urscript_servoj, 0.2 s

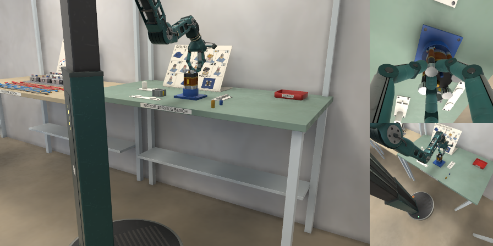R joints -36 29 80 -12 -71 -162, 516 291 1001, 0 0 -100, -95 -31 0, 16, tips 0 -16 151, 14 8 151, -14 8 152. Torso joints 826. Base. Camera -300 -1185 1166, 43 86 -26, 89 -45 0
servoj([-0.6322, 0.5116, 1.3888, -0.2167, -1.2369, -2.8249])
rq_move(228)
set_thumb([0.000, -0.016, 0.151])
set_index([0.014, 0.008, 0.151])
set_middle([-0.014, 0.008, 0.152])
set_torso([0.826])
set_base([0.000, 0.000, 0.0000])

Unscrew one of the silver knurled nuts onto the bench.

servoj([-0.6339, 0.5133, 1.3873, -0.2287, -1.2408, -2.7987])
rq_move(227)
set_thumb([0.000, -0.017, 0.151])
set_index([0.015, 0.008, 0.151])
set_middle([-0.015, 0.008, 0.152])
set_base([0.000, 0.000, -0.0004])
